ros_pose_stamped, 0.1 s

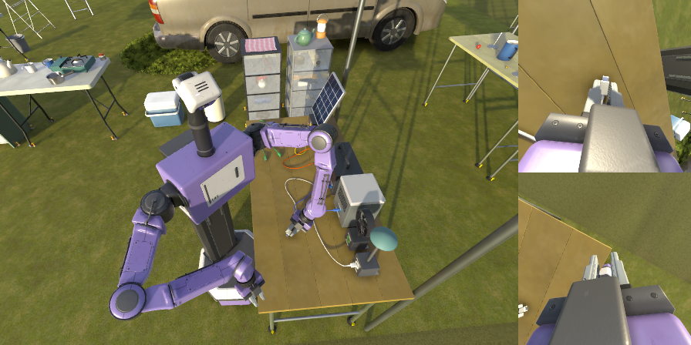R 453 -172 115, 37 -2 -93, -7 -100 -1, 24. L 337 173 23, -29 -42 -86, -91 -14 38, 17. Base. Camera 677 -330 1154, -48 45 -75, 72 69 -4
right_pose: {position: {x: 0.4532, y: -0.1715, z: 0.1150}, orientation: {x: 0.981, y: -0.036, z: 0.190, w: 0.004}}
right_gripper: {position: 0.0240}
left_pose: {position: {x: 0.3367, y: 0.1728, z: 0.0225}, orientation: {x: 0.754, y: -0.599, z: 0.017, w: 0.267}}
left_gripper: {position: 0.0171}
base: {forward: 0.0000, left: 0.0000, turn_left: 0.000}

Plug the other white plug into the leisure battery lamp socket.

right_pose: {position: {x: 0.4540, y: -0.1715, z: 0.1155}, orientation: {x: 0.981, y: -0.036, z: 0.190, w: 0.004}}
left_pose: {position: {x: 0.3283, y: 0.1731, z: 0.0193}, orientation: {x: 0.752, y: -0.624, z: 0.085, w: 0.194}}
